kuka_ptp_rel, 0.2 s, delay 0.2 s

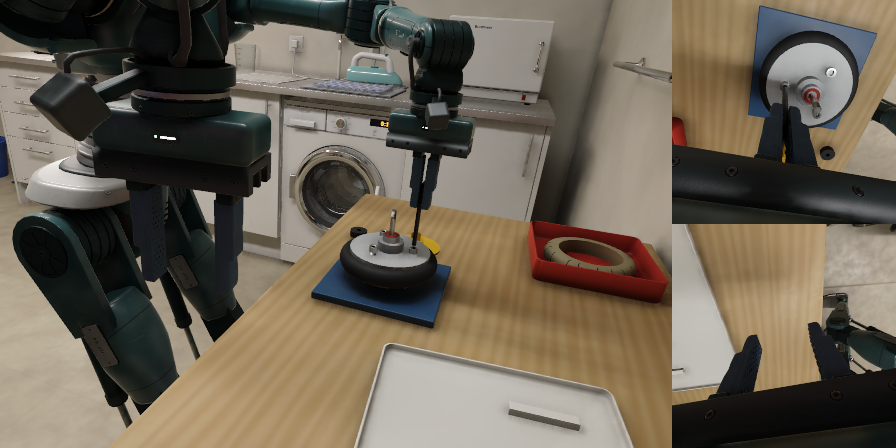R joints 47 97 -53 121 92 -84 115, 316 -431 193, -1 -1 -100, -100 0 1, 49. L joints 85 -1 -94 66 -92 84 147, 488 -69 150, 0 -1 -100, -98 19 0, 5. Torso joints 438. Base. Camera 477 -728 371, -15 91 -38, 98 19 6

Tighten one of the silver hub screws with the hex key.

L: PTP_REL {A1 -0.34, A2 -0.07, A3 -0.21, A4 -0.18, A5 -0.22, A6 -0.32, A7 -0.07}
L: GRIP(0.0)
